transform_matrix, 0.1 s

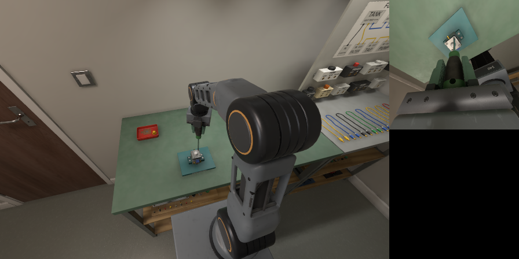R 448 10 233, 0 0 -100, -44 -90 0, 31. Base. Head -15 47. Camera 17 146 714, 66 -18 -73, -26 -97 0
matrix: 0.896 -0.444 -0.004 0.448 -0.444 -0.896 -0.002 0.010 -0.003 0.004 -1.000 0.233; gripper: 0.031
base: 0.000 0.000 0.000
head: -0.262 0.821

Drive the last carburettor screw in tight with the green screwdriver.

matrix: 0.551 -0.835 -0.004 0.446 -0.835 -0.551 0.000 0.009 -0.002 0.003 -1.000 0.230; gripper: 0.024
